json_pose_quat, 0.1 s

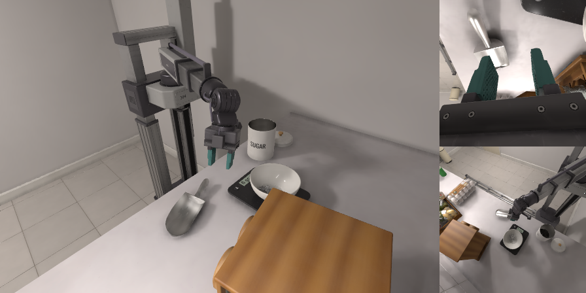R 623 -290 130, 10 -28 -96, 91 40 -2, 46. Base. Camera 1008 -687 550, -58 60 -55, 74 68 -4
{"arm": {"position": [0.623, -0.290, 0.130], "rotation": [0.117, 0.539, 0.829, -0.090], "gripper": 0.046}, "base": [0.000, 0.000, 0.000]}

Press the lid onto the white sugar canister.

{"arm": {"position": [0.676, -0.252, 0.129], "rotation": [0.110, 0.507, 0.852, -0.074]}}
